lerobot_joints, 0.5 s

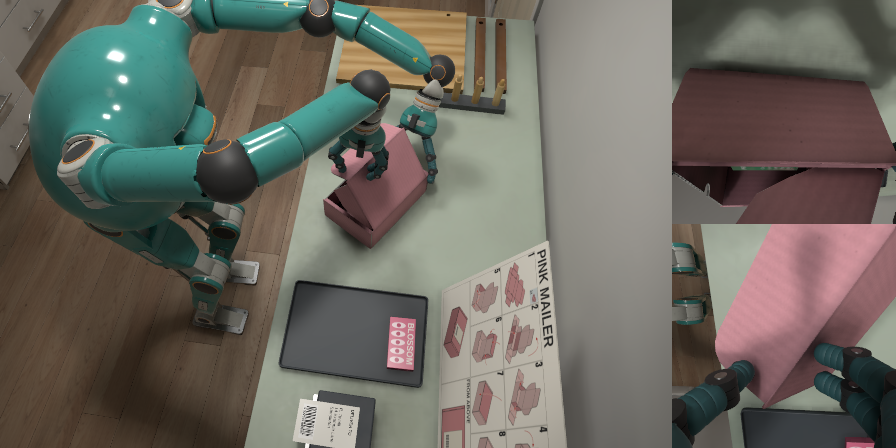R joints 133 45 -102 80 -56 81 -126, 523 -57 194, -9 1 -100, 100 3 -9, 43, tips 0 -30 146, 12 30 146, -12 30 146. L joints 107 34 -101 34 -28 80 -18, 619 67 61, -24 -56 -79, 88 -47 6, 126, tips 0 81 141, 12 -84 140, -12 -81 142. Torso joints 422. Base. Camera 608 -721 1095, -10 50 -86, 99 15 -3
{"right_j1.pos": 133.4, "right_j2.pos": 44.7, "right_j3.pos": -102.1, "right_j4.pos": 80.2, "right_j5.pos": -56.2, "right_j6.pos": 81.4, "right_j7.pos": -126.1, "right_grip.pos": 34, "right_thumb_x.pos": 0.0, "right_thumb_y.pos": -30.3, "right_thumb_z.pos": 146.0, "right_index_x.pos": 11.5, "right_index_y.pos": 29.5, "right_index_z.pos": 146.2, "right_middle_x.pos": -11.5, "right_middle_y.pos": 29.6, "right_middle_z.pos": 146.4, "left_j1.pos": 107.1, "left_j2.pos": 33.9, "left_j3.pos": -101.2, "left_j4.pos": 34.0, "left_j5.pos": -27.9, "left_j6.pos": 80.0, "left_j7.pos": -17.9, "left_grip.pos": 100, "left_thumb_x.pos": 0.0, "left_thumb_y.pos": 81.0, "left_thumb_z.pos": 141.2, "left_index_x.pos": 11.5, "left_index_y.pos": -84.1, "left_index_z.pos": 140.2, "left_middle_x.pos": -11.5, "left_middle_y.pos": -81.2, "left_middle_z.pos": 141.7, "t1.pos": 422.1, "forward.pos": 0.0, "left.pos": 0.0, "turn_left.pos": 0.0}

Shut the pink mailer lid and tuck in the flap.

{"right_j1.pos": 133.3, "right_j2.pos": 44.7, "right_j3.pos": -102.2, "right_j4.pos": 80.2, "right_j5.pos": -56.2, "right_j6.pos": 81.2, "right_j7.pos": -126.1, "right_grip.pos": 33, "right_thumb_x.pos": 0.0, "right_thumb_y.pos": -30.4, "right_thumb_z.pos": 145.1, "right_index_x.pos": 11.5, "right_index_y.pos": 28.5, "right_index_z.pos": 147.2, "right_middle_x.pos": -11.5, "right_middle_y.pos": 30.0, "right_middle_z.pos": 146.5, "left_j1.pos": 110.9, "left_j2.pos": 52.4, "left_j3.pos": -105.8, "left_j4.pos": 71.3, "left_j5.pos": -29.5, "left_j6.pos": 52.6, "left_j7.pos": 1.7, "left_grip.pos": 100, "left_thumb_x.pos": 0.0, "left_thumb_y.pos": 71.8, "left_thumb_z.pos": 145.2, "left_index_x.pos": 11.5, "left_index_y.pos": -74.6, "left_index_z.pos": 145.0, "left_middle_x.pos": -11.5, "left_middle_y.pos": -75.3, "left_middle_z.pos": 144.3, "t1.pos": 422.5, "forward.pos": -0.1, "left.pos": 0.1, "turn_left.pos": 0.0}
